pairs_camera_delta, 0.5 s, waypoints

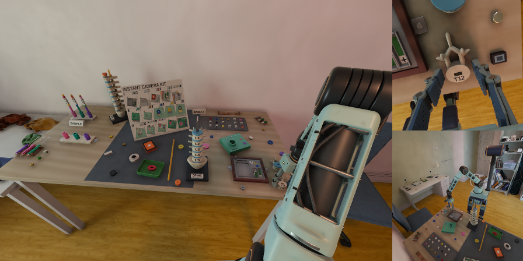R 422 259 750, 0 78 62, 100 4 -4, 57. Base. Camera 702, 0 -77 -63

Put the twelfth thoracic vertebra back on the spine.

position x=+1 y=+0 z=+1 rotation rx=+0.1 ry=+0.5 rz=+0.3 grip=-20 | base forward=+1 left=+0 turn_left=+0.0
